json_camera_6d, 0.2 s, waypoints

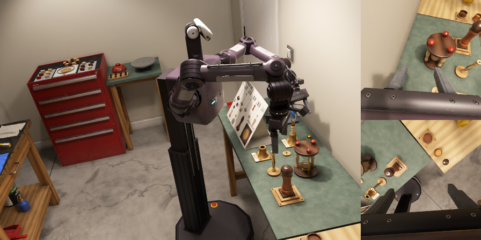R 370 77 1275, 16 85 51, -48 51 -71, 110. L 640 -36 1783, 31 92 -25, -95 27 -16, 55. Base. Camera 1222, -16 -85 -51
{"right": {"position": [0.370, 0.077, 1.275], "rotation": [0.862, 0.132, -0.490, -0.482, 0.514, -0.709], "gripper": 0.110}, "left": {"position": [0.640, -0.036, 1.783], "rotation": [0.075, -0.288, -0.955, -0.949, 0.273, -0.157], "gripper": 0.055}, "base": [0.000, 0.000, 0.000]}

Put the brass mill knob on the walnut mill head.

{"right": {"position": [0.370, 0.077, 1.275], "rotation": [0.861, 0.131, -0.491, -0.482, 0.514, -0.709], "gripper": 0.110}, "left": {"position": [0.670, -0.064, 1.829], "rotation": [0.136, -0.316, -0.939, -0.919, 0.313, -0.239], "gripper": 0.052}, "base": [0.000, 0.000, 0.000]}
